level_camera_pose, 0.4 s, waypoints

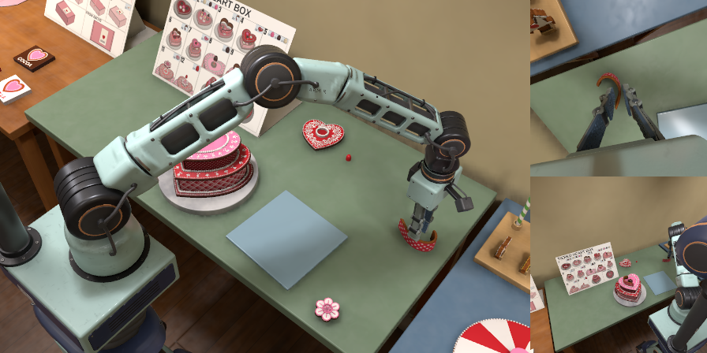R 330 1004 754, 0 100 1, -71 0 -71, 20. Base. Camera 1074, 0 74 67, 100 1 0
R582751438500600501429500429020 B500500500

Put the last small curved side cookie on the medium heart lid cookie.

R582760439500600500430501429020
